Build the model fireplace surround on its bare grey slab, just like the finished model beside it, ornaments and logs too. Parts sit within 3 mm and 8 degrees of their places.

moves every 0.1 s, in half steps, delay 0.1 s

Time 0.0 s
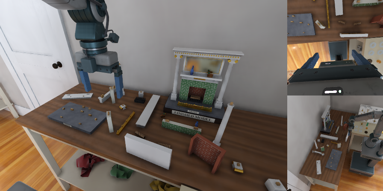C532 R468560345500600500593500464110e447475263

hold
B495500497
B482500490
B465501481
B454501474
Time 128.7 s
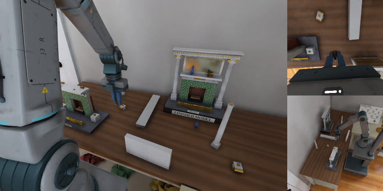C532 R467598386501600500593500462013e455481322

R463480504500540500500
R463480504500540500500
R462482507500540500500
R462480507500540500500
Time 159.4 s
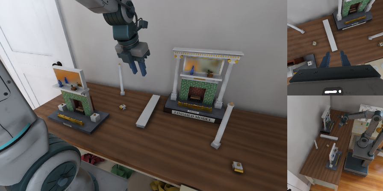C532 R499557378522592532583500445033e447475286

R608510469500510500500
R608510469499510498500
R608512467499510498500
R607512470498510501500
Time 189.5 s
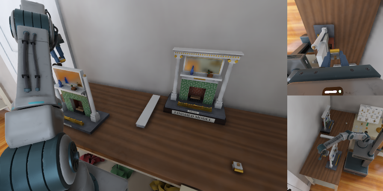C532 R385559432520598493535499594027e420515362

R450498483500508500500
R473506496
R491502499
hold
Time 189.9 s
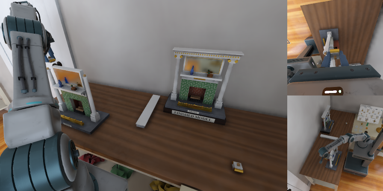C532 R376558429520598492540500592027e413518362

hold
hold
hold
R501502480499500503500
R499502460
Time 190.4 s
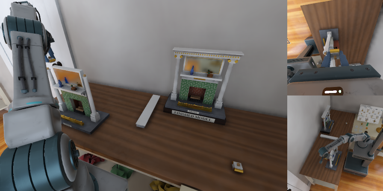C532 R376558429519598492540500592027e413518362

R501502448
R500504452
R501512470
R501514482
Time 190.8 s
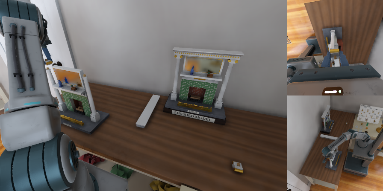C532 R376559420518598492540500592027e418507355

R501514493
R499512498
R500510500
R500512500
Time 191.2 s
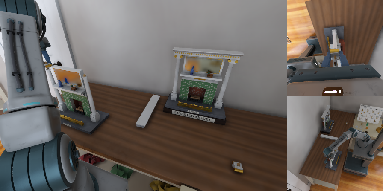C532 R376562417518598492540500592027e420505353

R501510502
R501510502
hold
hold
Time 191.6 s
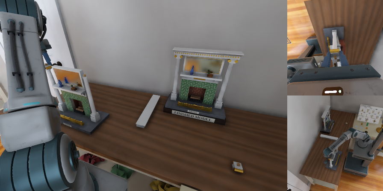C532 R376564418518598492540500592027e420505353

R502502499500500500510
R502502499500500500508
hold
hold
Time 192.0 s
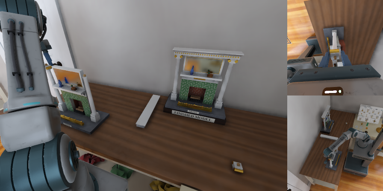C532 R376564418518598492540500592035e420505353

R502496499
R505480496500502500500
R512460493500506500500
R538450482500512500500
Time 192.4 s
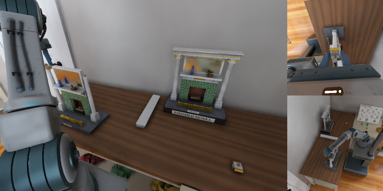C532 R377562417518598491540500591035e420505353

R569452472500516500500
R594464460500518500500
R602478454500518500500
R606490453500520500500
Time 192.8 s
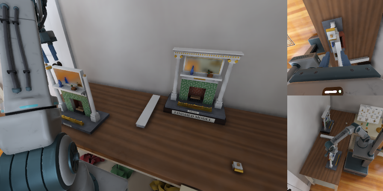C532 R391554411517598490550500586035e428496346

R606494453498520501500
R608496452498520501500
R606498453500518500500
R606500453500520500500
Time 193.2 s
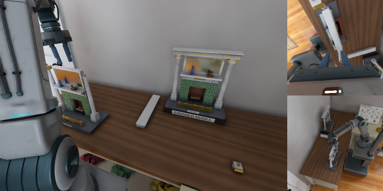C532 R413553402515598487562501578035e440485332

R606500453499520498500
R609498454499520498500
R606498453500520500500
R606498453500520500500
